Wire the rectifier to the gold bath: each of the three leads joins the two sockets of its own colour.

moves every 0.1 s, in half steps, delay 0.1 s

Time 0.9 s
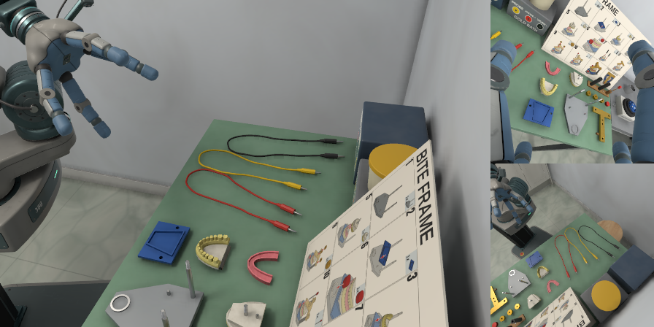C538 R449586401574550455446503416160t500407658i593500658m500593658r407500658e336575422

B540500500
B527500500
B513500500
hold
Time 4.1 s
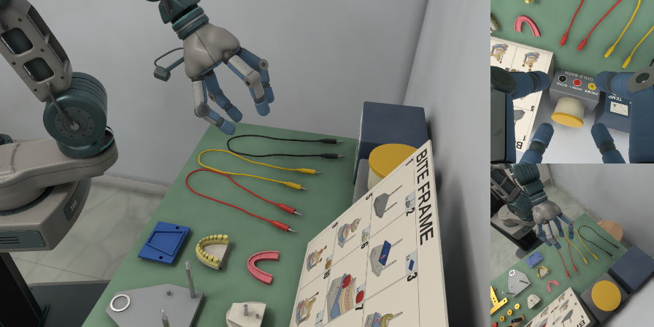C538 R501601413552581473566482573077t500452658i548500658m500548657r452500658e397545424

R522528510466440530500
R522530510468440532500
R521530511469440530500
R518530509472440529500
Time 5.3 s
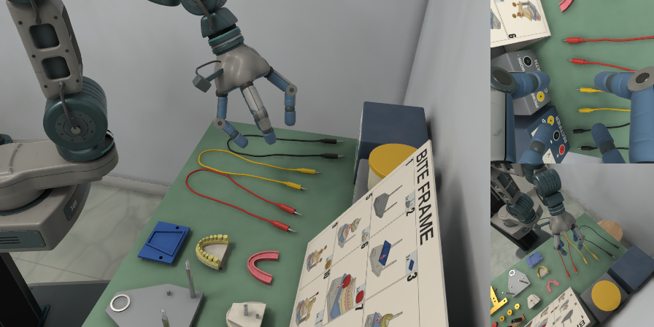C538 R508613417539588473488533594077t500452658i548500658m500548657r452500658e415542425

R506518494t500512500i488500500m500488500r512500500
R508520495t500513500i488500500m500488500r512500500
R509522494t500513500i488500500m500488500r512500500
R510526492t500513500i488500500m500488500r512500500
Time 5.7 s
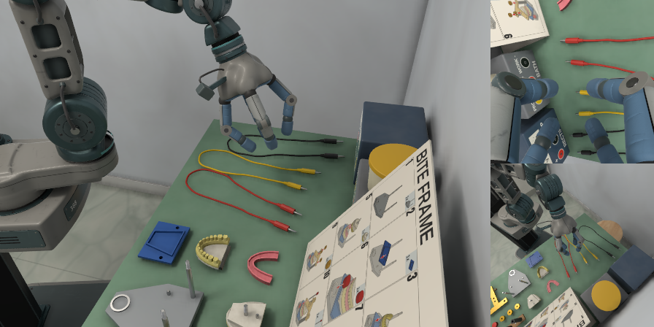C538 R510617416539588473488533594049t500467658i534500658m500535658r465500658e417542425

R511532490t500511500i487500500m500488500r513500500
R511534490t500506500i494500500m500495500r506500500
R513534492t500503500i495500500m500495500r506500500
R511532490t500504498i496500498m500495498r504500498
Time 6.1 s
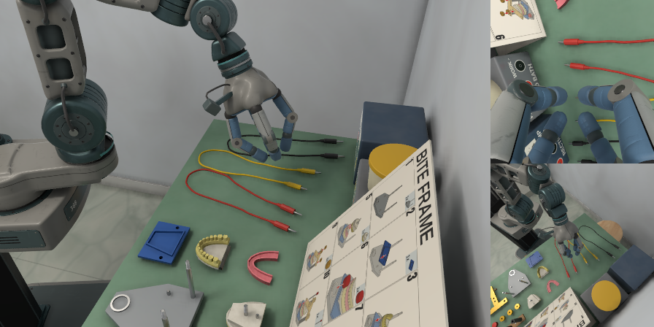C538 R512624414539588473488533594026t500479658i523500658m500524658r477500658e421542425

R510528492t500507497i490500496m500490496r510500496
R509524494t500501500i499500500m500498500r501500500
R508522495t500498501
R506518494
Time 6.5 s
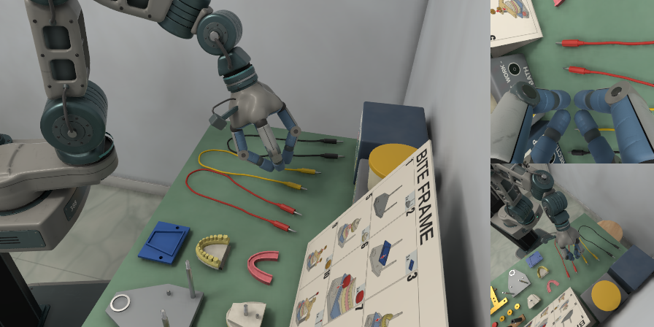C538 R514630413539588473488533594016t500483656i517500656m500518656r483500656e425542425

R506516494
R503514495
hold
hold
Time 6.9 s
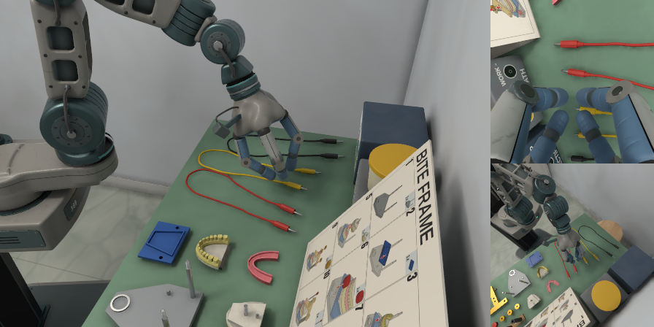C538 R516633412539588473488533594020t500480657i520500657m500520657r481500657e427542424

R500500500
hold
R502502497t500498500i502500500m500502500r498500500
R508514484
R513530468r498500500
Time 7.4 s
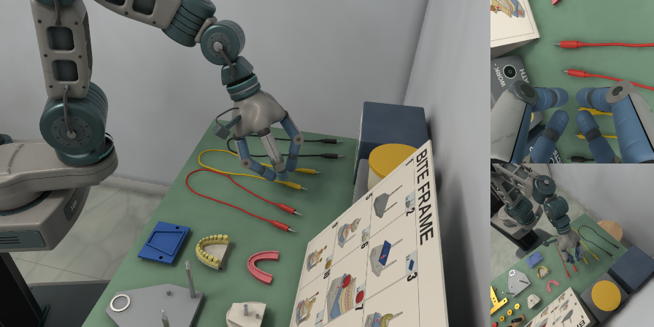C538 R516633412539588473488533594021t500480657i520500657m500520657r480500657e428543424

R517544463
R515548467
R510544480
R504534493
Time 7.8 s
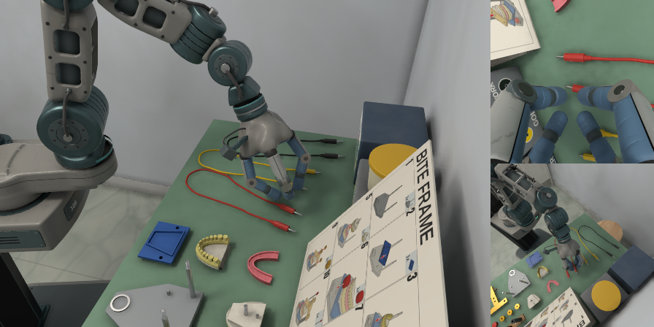C538 R519641405538588473488533594024t500478657i522500657m500521657r478500657e435544422

R500524500
R499518502
hold
hold
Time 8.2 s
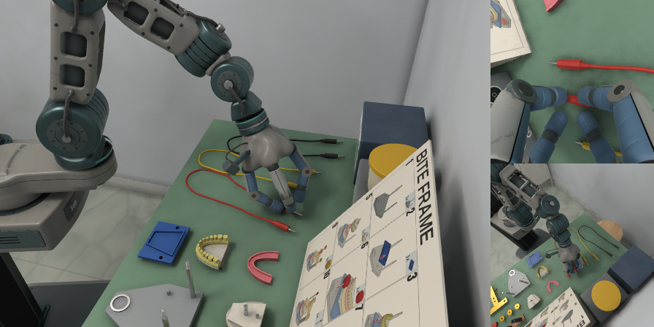C538 R519647404539588473488533594024t500478657i522500657m500521657r478500657e439545422

R500500500
hold
Rt500493500i493500500m500493500r504500500
hold
Ri493500500m500493500
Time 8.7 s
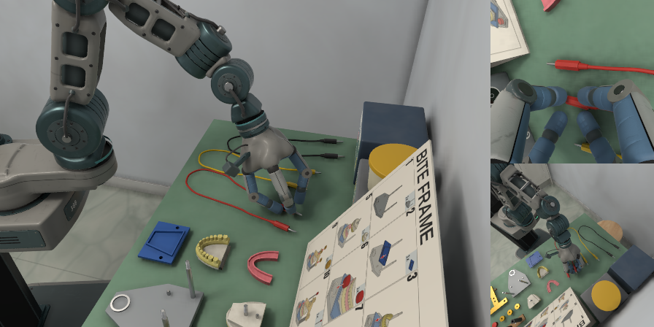C538 R519648404539588473488533594025t500477657i521500657m500521657r479500657e439545422

Rt500498500i493500500m500493500
Ri493500500m500493500
hold
Ri492500499m500492499
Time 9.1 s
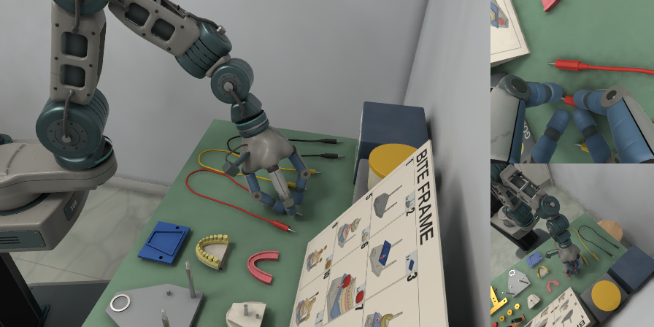C538 R519648404539588473488533594024t500471657i515500659m500515659r482500657e439545422

Ri489500496m500489496
Ri487500494m500487494
Ri490500494m500490495
hold
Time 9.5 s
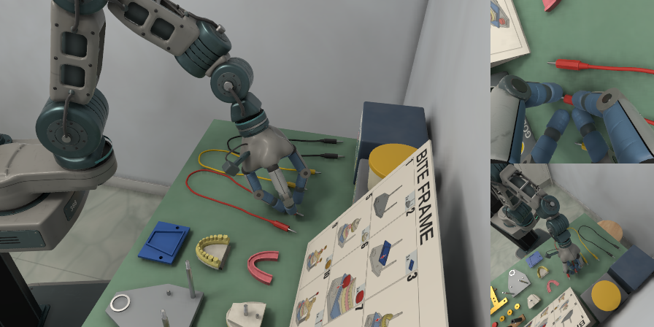C538 R519647404539588473488533594022t500471657i513500660m500513660r482500657e439545422

Ri499500498m500500498
Ri500500498m500503499
R500500500m500505500
R500494500i497500497m500503499
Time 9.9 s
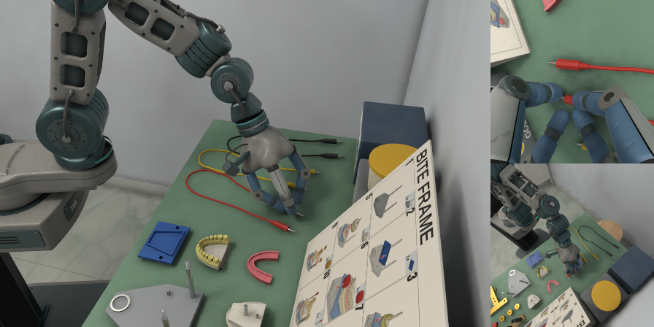C538 R519647404539588473488533594023t500471657i514500658m500514659r482500657e439545422

R500486500i495500497m500499498
R499476497501492498500i496500498m500495497
R500466496499482497500i499500501m500496499
R508468495499482497500i501500502m500497500
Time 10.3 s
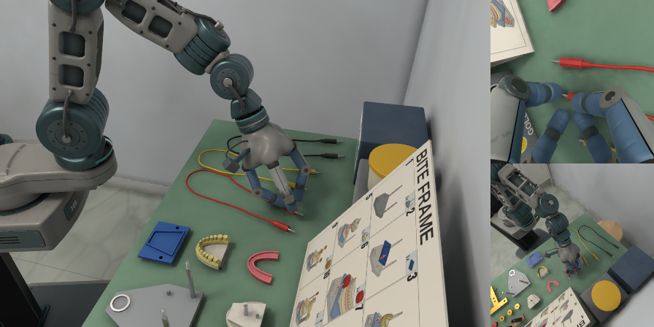C538 R520645404540588474487533593024t500471657i510500656m500515657r482500657e436544421

R508484498498490499500
Rm500498500
R500500500500500500500
hold
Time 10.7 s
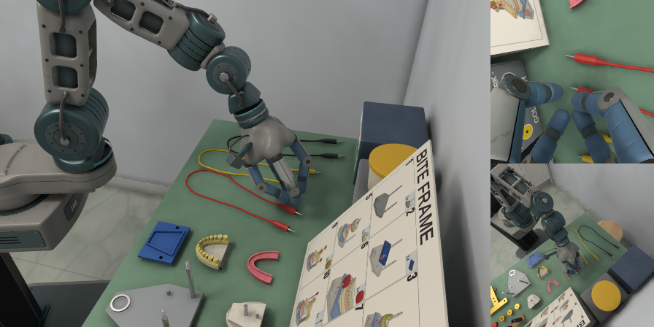C538 R521641404543588477479534592023t500471657i512500658m500513658r482500657e433543419

R500500500t500505500i505500500m500504500r496500500
R499504502500502500500t500507500i510500500m500509500
R497510501499508502500t500506500
R497518501499512502500
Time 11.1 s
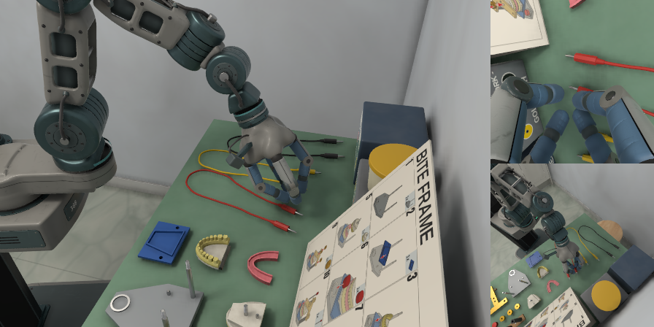C538 R521641404543588477480534592021t500475657i515500658m500515658r480500657e434544419

R499522502502512501500
R497522501502510501500
R498518499500508500500
R500516500
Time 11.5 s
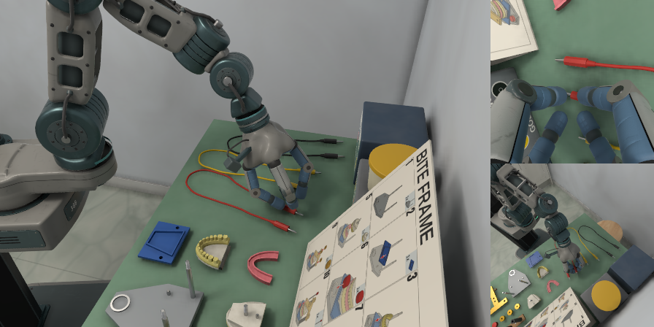C538 R520645404540588474487533593024t500478657i522500658m500521658r478500657e437544421

R500514500
R500508500
hold
hold
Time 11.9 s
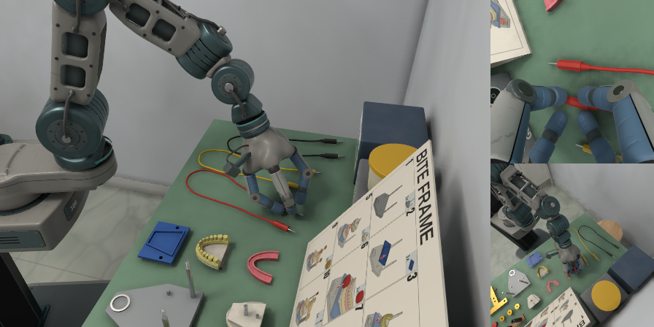C538 R520648404539588473488534593025t500478657i522500658m500522658r478500657e439545421

hold
Rt500495500i496500500m500496500r504500500
Rt500493500i493500500m500493500
Rt500494500
Ri493500500m500493500
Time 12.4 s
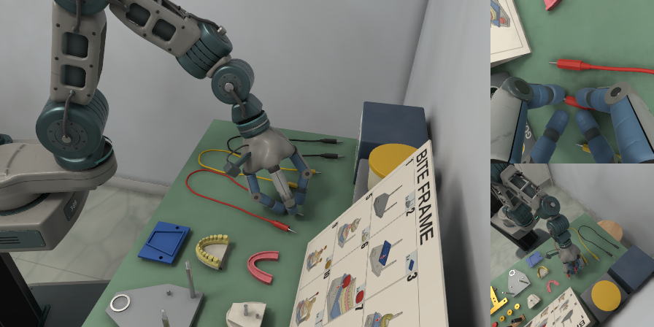C538 R520648404539588473488534593026t500473657i518500658m500518658r481500658e439545422

Ri493500500m500493500
hold
R500502500i492500498m500492498
Ri488500496m500488496
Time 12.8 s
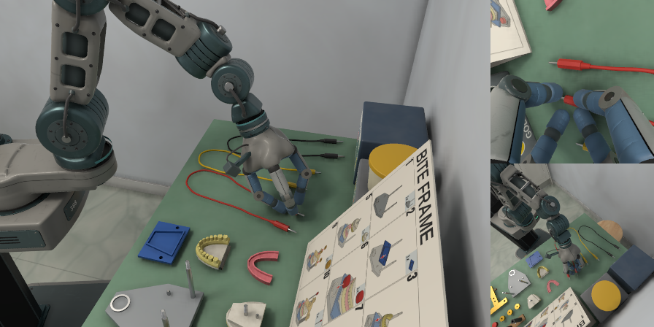C538 R520647404539588473488534593025t500471657i515500660m500515660r482500657e439545422

Ri486500493m500486493
hold
hold
R500496500
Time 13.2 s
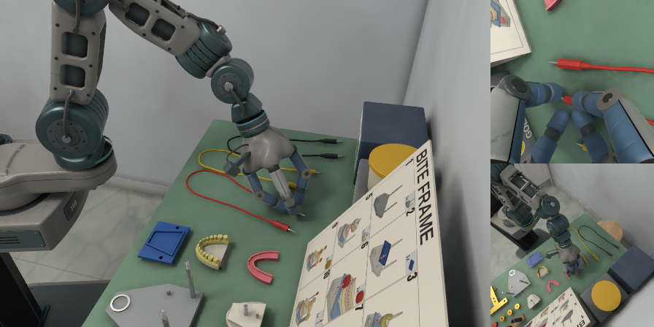C538 R520647404539588473488534593022t500471657i513500659m500513659r482500657e439545422

R501486498
R499474497500492500500
R500468496498484499500
R516462498499478497500
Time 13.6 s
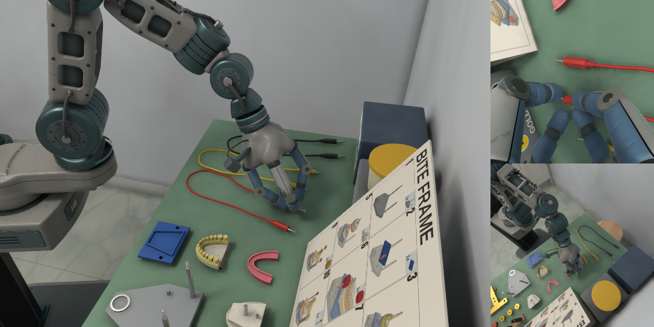C538 R520644404540588475485534593022t500471657i513500659m500513659r482500657e437544421

R534462503499476497500
R547474504499474497500
R551488502498474496500
R544498498498478496500
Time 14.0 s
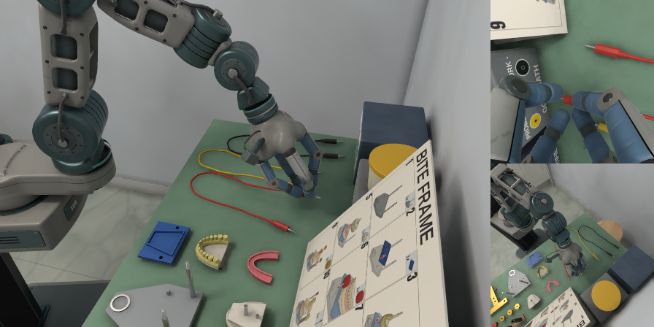C538 R527637404546587482469535589022t500471657i513500659m500513659r482500657e435544418

R530502493499484497500
R516502494
hold
hold
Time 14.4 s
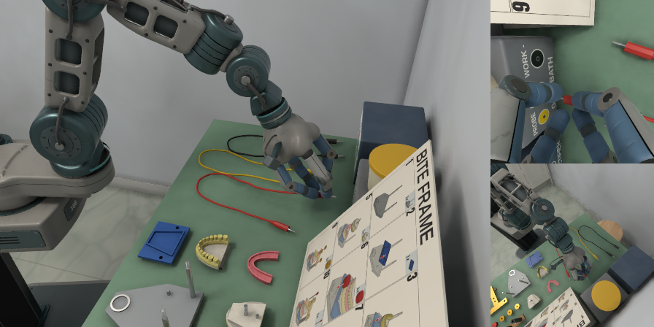C538 R533638404549586485461536585022t500471657i513500659m500513659r482500657e439545415

hold
R511504498500498500500
R523508494500496500500
R530510491500496500500
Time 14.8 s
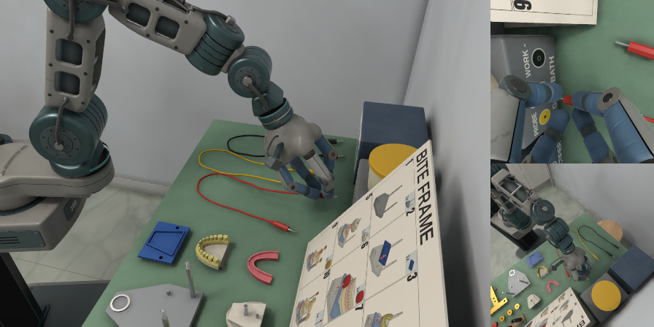C538 R535638403549586486461536585022t500471657i513500659m500513659r482500657e440545415

R528506490
R524502492
R520500494
R518500495
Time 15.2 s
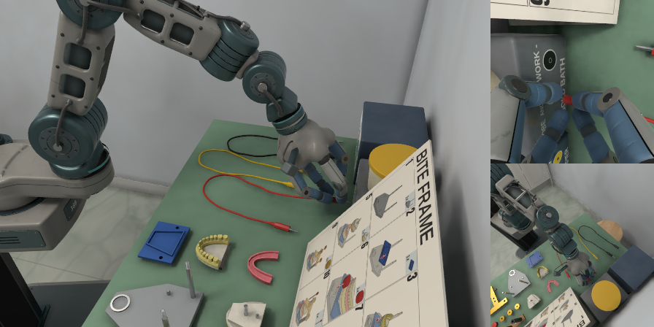C538 R540639402549586487460536584022t500471657i513500659m500513659r482500657e445547413

R512500496
R508500498
hold
hold
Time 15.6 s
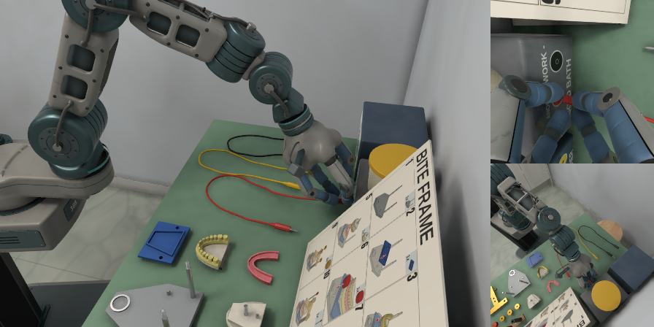C538 R543639401549586487460536584023t500471657i513500659m500513659r482500657e448549413

hold
Ri507500500m500507500
hold
hold
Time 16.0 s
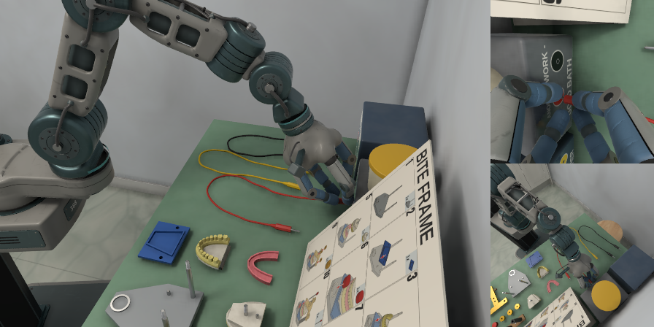C538 R543639401549586487460536584024t500471657i514500659m500514659r482500657e448549413

Ri507500500m500507500
Ri508500500m500508500
Ri507500499m500507499
Ri507500499m500507499
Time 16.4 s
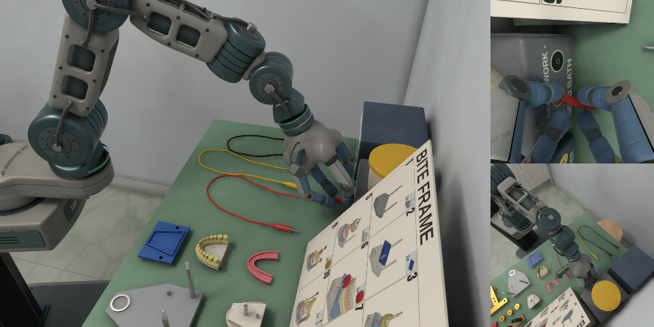C538 R543639401549586487460536584033t500471657i523500659m500523659r482500657e448549413

Ri506500499m500506499
hold
hold
hold
R492500502497500491500
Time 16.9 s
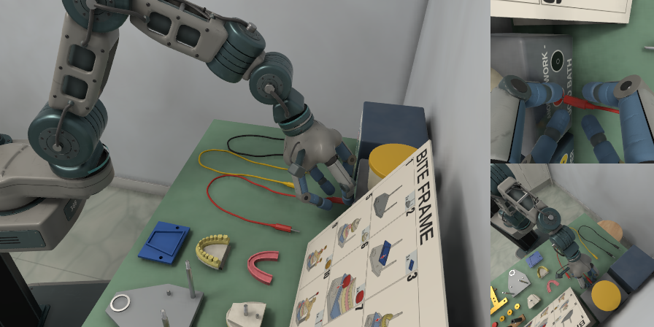C538 R543639401549586487460536584039t500471657i530500658m500530658r482500657e448549413

R485502505494500480500
R481504507491500473500
R483508504492502471500
R485510505492502471500
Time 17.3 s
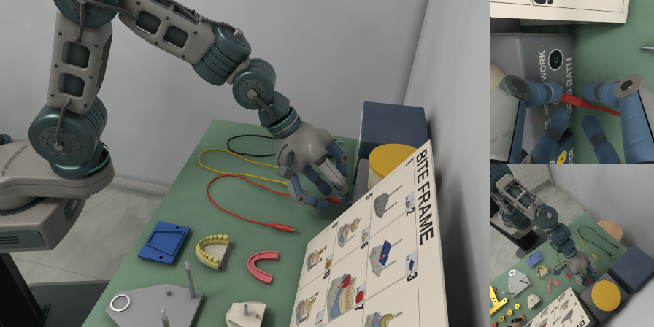C538 R541640402559579484465544583040t500471657i530500658m500530658r482500657e444547414

R488510504494502477500
R493506503495500485500
hold
hold
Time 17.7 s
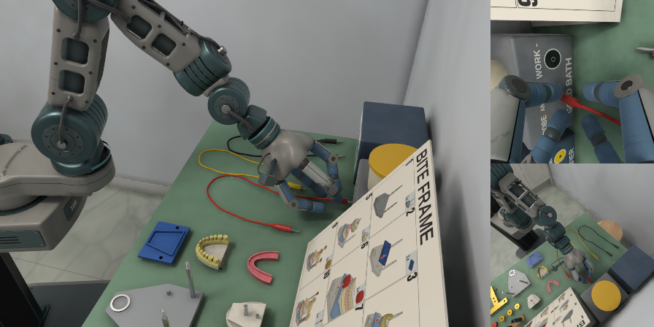C538 R539641402571567480473552581040t500471657i530500658m500530658r482500657e442546417

hold
Ri493500501m500493501
hold
hold
Ri493500501m500493501
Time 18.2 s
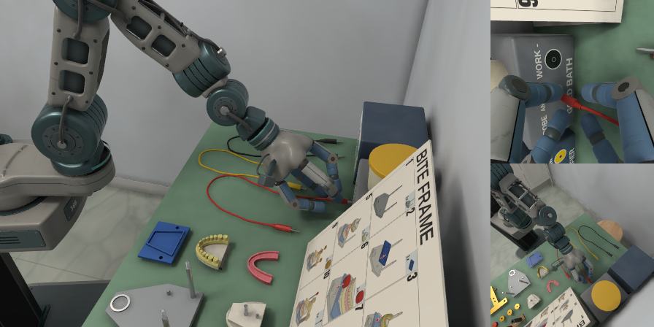C538 R539641402572567480473553581036t500471657i526500659m500526659r482500657e442546417

Ri493500500m500493500
Ri493500500m500493500
Ri491500498m500491498
Ri490500498m500490498
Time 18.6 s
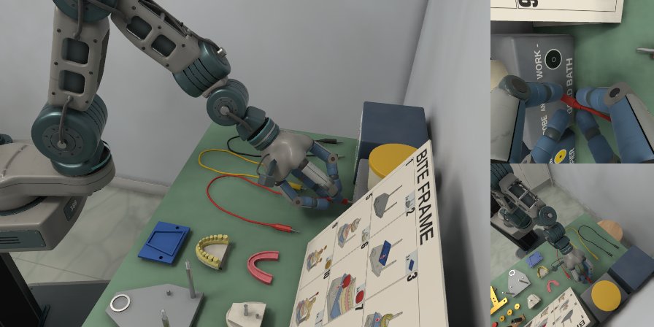C538 R539641402571567480473553581028t500471657i519500659m500519659r482500657e442546417

Ri491500497m500491497
Ri490500497m500490497
Ri488500495m500488495
hold
Ri489500495m500489495
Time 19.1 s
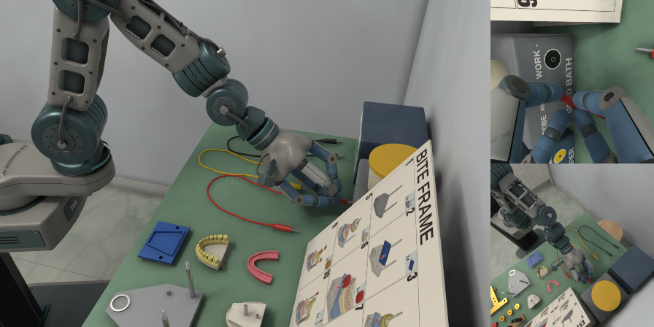C538 R538641402571567480473552581024t500471657i514500659m500514659r482500657e442546417

R504498498
R506496499
R509496497
R512498496
R513500494
